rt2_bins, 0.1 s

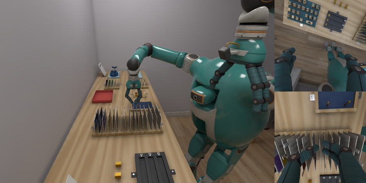R 438 -248 144, -1 -1 -100, -97 25 1, 8, tips 0 -13 145, 12 12 146, -12 12 146. L 328 292 407, 0 0 -100, 0 -100 0, 126, tips 0 75 145, 12 -74 147, -12 -74 147. Base. Camera 707 560 580, -31 -86 -40, -94 34 0

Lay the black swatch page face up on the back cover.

0 130 131 127 128 128 127 239 128 128 128 128 128 128 128 128 128 128 128 128 128 128 128 0 128 128 128 128 128 128 128 128 128 128 128 128
